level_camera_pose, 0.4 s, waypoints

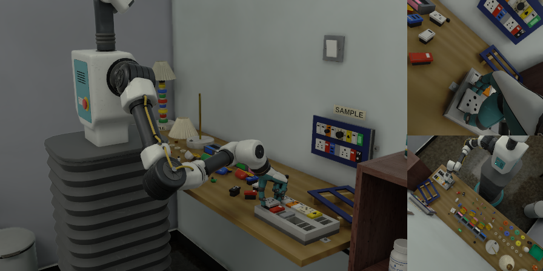R 222 620 1397, 0 100 0, 84 0 55, 43, tips 15 15 124, 23 73 125, 6 73 125, -10 43 56, -22 42 51. Base. Camera 682, 0 27 96, 100 1 0
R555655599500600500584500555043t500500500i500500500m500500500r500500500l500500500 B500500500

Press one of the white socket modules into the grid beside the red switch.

R555656599500600500584500554028t500507499i500496499m500497499 B500499500
